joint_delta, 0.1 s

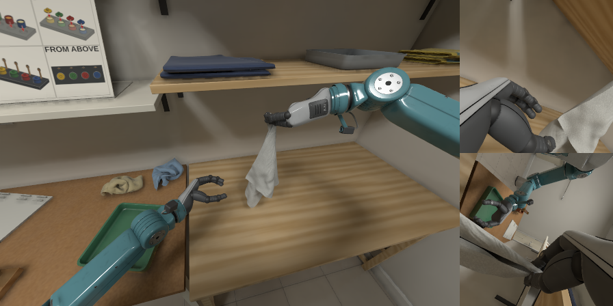R joints 84 72 -60 111 134 -46 -117, 505 -205 451, 81 44 -38, -48 88 0, 0, tips 16 42 125, 22 50 125, 7 47 125. L joints 31 26 -50 108 33 -22 86, 472 -57 225, -1 -98 -19, -100 1 1, 43, tips 15 -18 124, 21 -76 125, 4 -76 125. Torso joints 323. Base. Head -12 38. Camera 147 -18 631, 77 -16 -62, -21 -98 0

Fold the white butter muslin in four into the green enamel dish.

R490474516452546436434501t502531485i496479489m498492495 L562524443465573548483501t500500500i500500500m500501500 B500500500 E499500
